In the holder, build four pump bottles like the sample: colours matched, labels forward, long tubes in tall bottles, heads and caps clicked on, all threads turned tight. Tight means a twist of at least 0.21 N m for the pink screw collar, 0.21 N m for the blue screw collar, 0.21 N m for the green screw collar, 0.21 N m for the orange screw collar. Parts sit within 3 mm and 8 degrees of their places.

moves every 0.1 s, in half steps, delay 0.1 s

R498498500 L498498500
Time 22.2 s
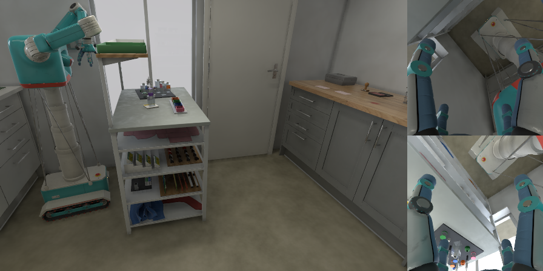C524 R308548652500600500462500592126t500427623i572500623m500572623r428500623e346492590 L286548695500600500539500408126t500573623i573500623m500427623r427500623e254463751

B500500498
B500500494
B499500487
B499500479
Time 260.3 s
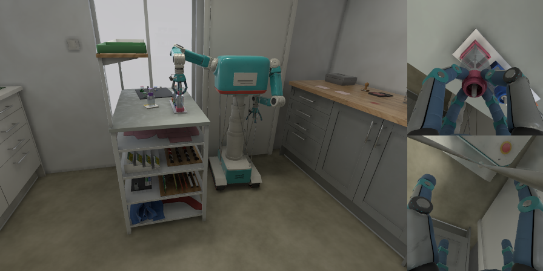C524 R631690776499600500508500600126t500427623i572500623m500572623r428500623e660625710 L463588620500600500401500486026t500519622i521500622m500480622r481500622e454530692

L500498500500616500500
L502498500500602500500
L500498500500580500500t500489495i482500492m500518492r518500491
L500498502500548500500t500496499i494500498m500506498r506500498
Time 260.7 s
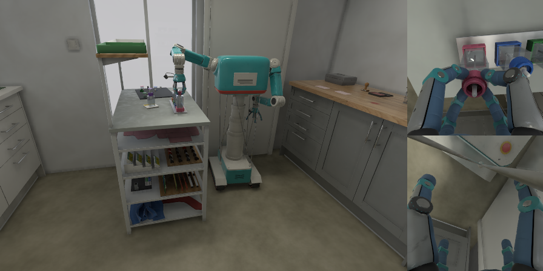C524 R631690776499600500508500600126t500427623i572500623m500572623r428500623e660625710 L463589620500600500428500570026t500519622i521500622m500480622r481500622e454529692

L500498502500514500500t500501500i501500500m500499500r499500500
L500496500500472500500t500502500i502500500m500498500r498500500
L500498500500434500500t500503500i503500500m500497500r497500500
L500498500500406500500
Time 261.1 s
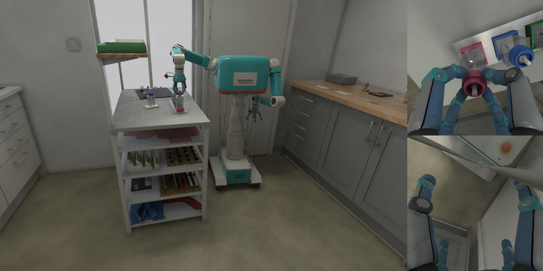C524 R631690776499600500508500600126t500427623i572500623m500572623r428500623e660625710 L463588620500600500432500573030t500521622i523500623m500478623r479500623e454529692

L500498502500390500500t500502500
L500498500500384500500
L500498500500380500500
L500496500500380500500
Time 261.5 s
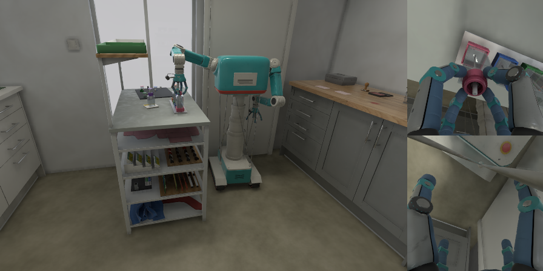C524 R631690776499600500508500600126t500427623i572500623m500572623r428500623e660625710 L463589621500600500400500505035t500524622i525500623m500476623r477500623e453530692

L500498502500382500500e502496498
L500498500500382500500
L502498500500380500500
L500498500500380500500
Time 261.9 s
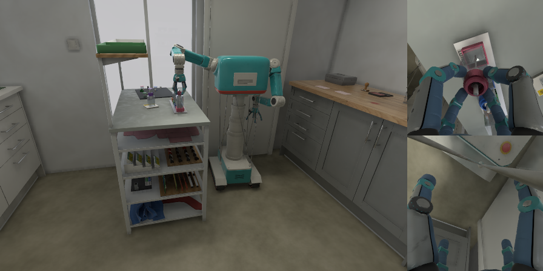C524 R631690776499600500508500600126t500427623i572500623m500572623r428500623e660625710 L464588620500600500433500426035t500524622i525500623m500476623r477500623e454530692

L500498500500382500500
L500498500500382500500
L500498500500380500500
L498498500500380500500
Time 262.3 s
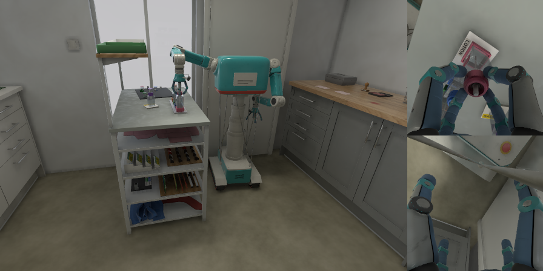C524 R631690776499600500508500600126t500427623i572500623m500572623r428500623e660625710 L464588620500600499515499401035t500524622i525500623m500476623r477500623e453531693

L500498502502382500500
L500496502502382500500r499500500
L500498500500382500500r498500500
L500498500500382500500
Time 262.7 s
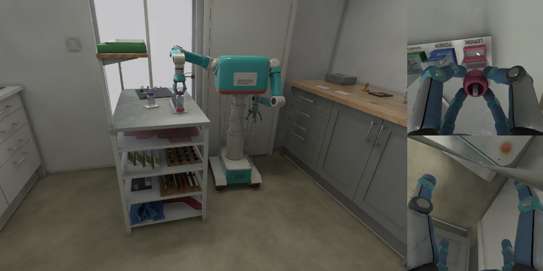C524 R631690776499600500508500600126t500427623i572500623m500572623r428500623e660625710 L464588621500600500586500449035t500524622i525500623m500476623r477500623e453532692

L500498500500380500500
L500498500500380500500m500499500
L500498500500380500500
L500498500500382500500
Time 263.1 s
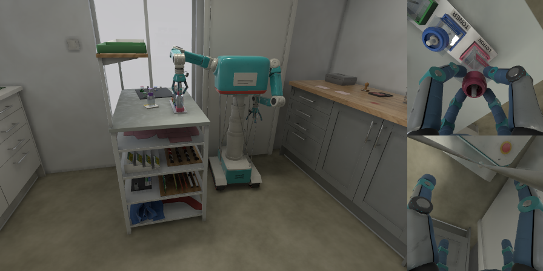C524 R631690776499600500508500600126t500427623i572500623m500572623r428500623e660625710 L463588620500600500594500534035t500524622i525500623m500475623r475500623e452533692

L500498500500384500500t500498501i497500501m500503501r503500501
L500498502502398500500t500497501i496500501m500504501r504500501
L500496500500420500500t500496500i495500500m500504500r504500500
L500498500500454500500t500497499i495500498m500505498r505500498
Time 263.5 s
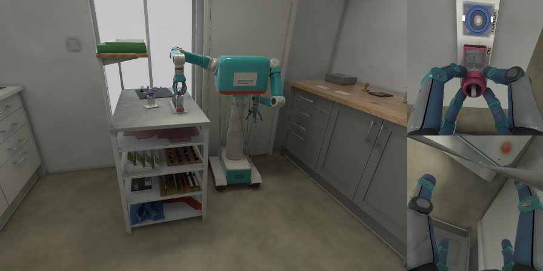C524 R631690776499600500508500600126t500427623i572500623m500572623r428500623e660625710 L463589621500600500538500593033t500523623i523500624m500476624r477500623e452534692

L500498500500482500500t500491496i486500494m500514494r514500494
Lt500485493i478500489m500522489r522500489
Lt500483491i475500486m500525486r525500486
L500498500500506500500
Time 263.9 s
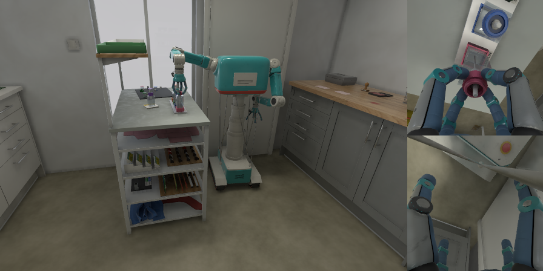C524 R631690776499600500508500600126t500427623i572500623m500572623r428500623e660625710 L463589620500600500517500599027t500520622i520500623m500479623r480500623e452534692

L500498500500532500500t500484492r524500487
L500498502500564500500
L502498502500592500500
L500498500500610500500
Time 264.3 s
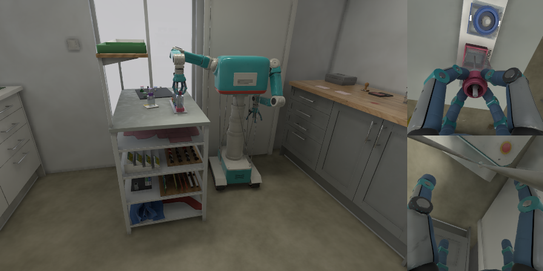C524 R631690776499600500508500600126t500427623i572500623m500572623r428500623e660625710 L463589620500600500540500592026t500519622i520500623m500480622r480500622e452534692

L500496500500618500500
L500496500500618500500
L500498500500618500500
L500498500500620500500
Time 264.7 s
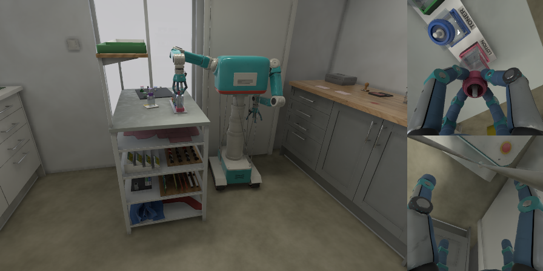C524 R631690776499600500508500600126t500427623i572500623m500572623r428500623e660625710 L463589620501600500595500531026t500519622i520500623m500480622r480500622e452533692

L500498502500620500500e502490500
L500498502500620500500
L500498502500620500500
L500500500500618500500
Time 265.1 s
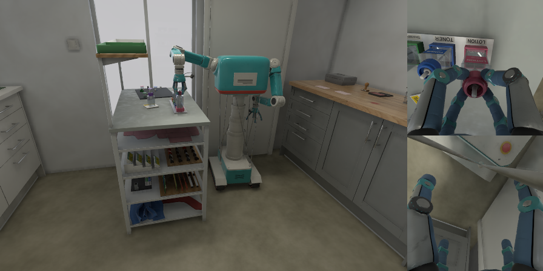C524 R631690776499600500508500600126t500427623i572500623m500572623r428500623e660625710 L463589620501600500577499437026t500519622i520500623m500480622r480500622e453532693

L500500500500618500500
L500498500500620500500
L502498502500620500500
L502498502500620500500
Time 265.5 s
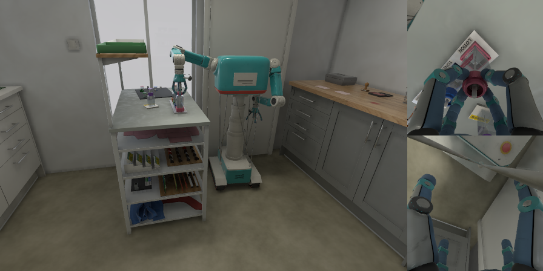C524 R631690776499600500508500600126t500427623i572500623m500572623r428500623e660625710 L463589620500600500511500401026t500519622i520500623m500480622r480500622e453531692

L500498502500618500500
L500498500500618500500
L500498500500620500500
L500498500500620500500
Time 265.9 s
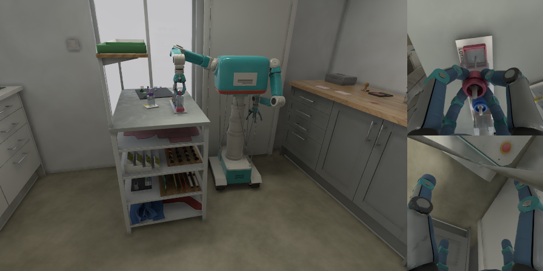C524 R631690776499600500508500600126t500427623i572500623m500572623r428500623e660625710 L463589620500600500431500428026t500519622i520500623m500480622r480500622e453531693

L502498500500618500500
L502498500500618500500
L500498500500620500500e506490499
L500498500500618498500
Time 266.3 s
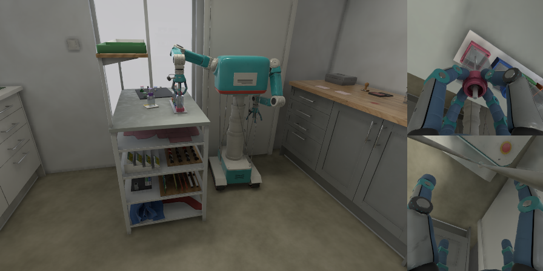C524 R631690776499600500508500600126t500427623i572500623m500572623r428500623e660625710 L463589620500600500400500508026t500519622i520500622m500480622r480500622e454530692

L500498500500602500500
L500498500500580500500t500488494i481500491m500519491r518500491
L502498500500548500500t500496498i493500497m500507497r507500497
L500498502500514500500t500501500i501500500m500499500r499500500
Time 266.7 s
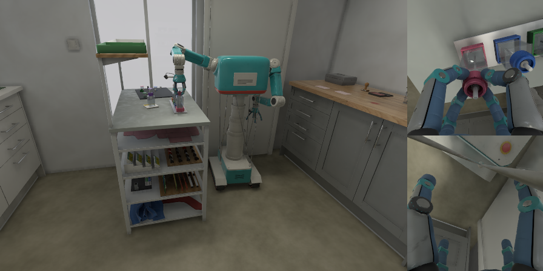C524 R631690776499600500508500600126t500427623i572500623m500572623r428500623e660625710 L463589620500600500433500574026t500519622i520500623m500480622r480500622e454529692

L500498502500474500500t500502500i502500500m500498500r498500500
L500498500500440500500t500503500i503500500m500497500r497500500
L500498500500414500500t500504500i503500500m500497500r497500500
L500498500500400500500i503500500r497500500
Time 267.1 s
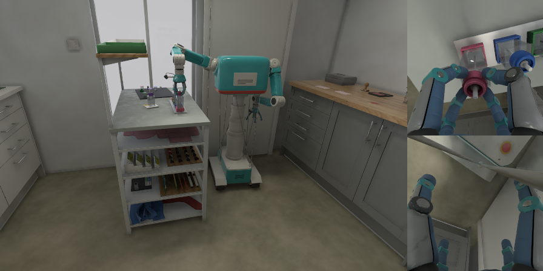C524 R631690776499600500508500600126t500427623i572500623m500572623r428500623e660625710 L463589620500600500418500557033t500523622i523500623m500476623r477500623e454529692

L500498502500394500500t500501500
L500498500500392500500t500501500i502500500m500499500r498500500
L500498500500390500500i502500500m500498500
L500498500500390500500t500502500
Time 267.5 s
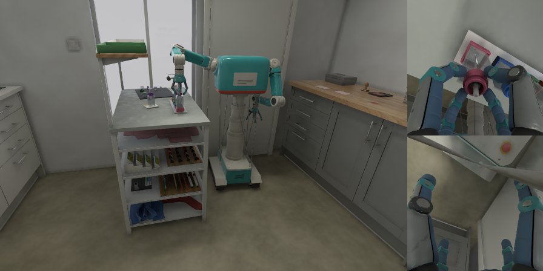C524 R631690776499600500508500600126t500427623i572500623m500572623r428500623e660625710 L463589620500600500400500492037t500525622i525500623m500475623r475500623e454530692

L500498502500392500500r499500500
L500496500500392500500
L500498500500392500500
L500498500500390500500t500500501
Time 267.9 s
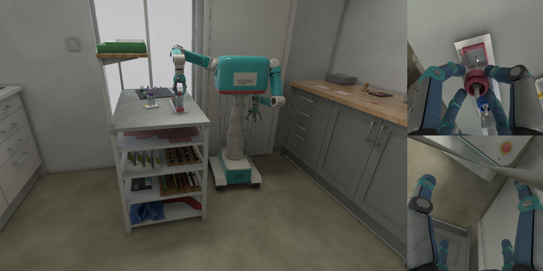C524 R631690776499600500508500600126t500427623i572500623m500572623r428500623e660625710 L463589621500600500437500422040t500527622i527500623m500473623r473500623e453531692

L500498502500390500500
L500498500500392500500
L500498500502392500500
L500498500502392500500
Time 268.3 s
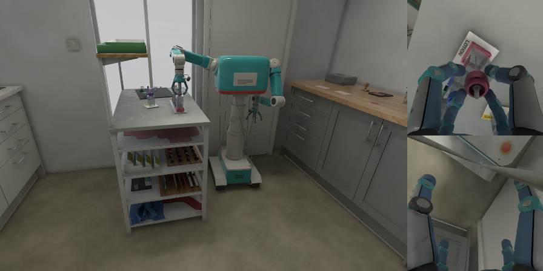C524 R631690776499600500508500600126t500427623i572500623m500572623r428500623e660625710 L463589620500600499513499401040t500527623i527500623m500473623r473500623e453532693

L500498500500392500500
L500496500500390500500
L500496500500390500500
L500498500500394498500t500495500i496500500m500504500r503500500
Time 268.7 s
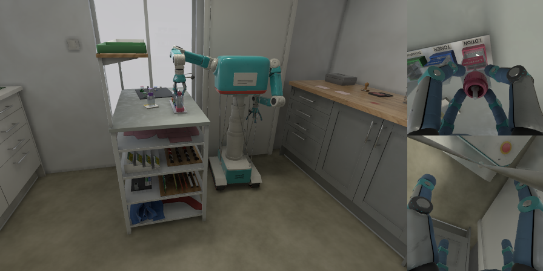C524 R631690776499600500508500600126t500427623i572500623m500572623r428500623e660625710 L463589620500600500581500441040t500527623i527500623m500473623r473500623e453533692

L500498500500408498500t500494500i495500500m500505500r504500500
L500498502500426500500t500494500r504500500
L500498502500456500500i496500500m500505500r504500500
Lt500496499i495500499m500505499r504500499
